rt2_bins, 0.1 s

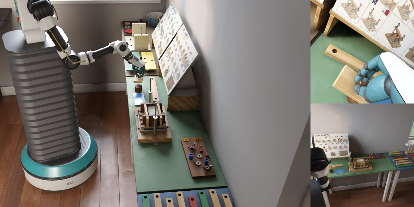R 526 -287 98, 0 0 -100, 88 -47 0, 3, tips 15 36 124, 24 54 125, 6 56 126, -10 41 57, -22 42 51. Base. Camera -247 -2023 1195, 38 73 -57, 90 -44 3

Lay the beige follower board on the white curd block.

0 120 113 134 128 128 131 255 128 127 128 128 129 127 127 129 128 128 128 128 128 128 128 128 128 128
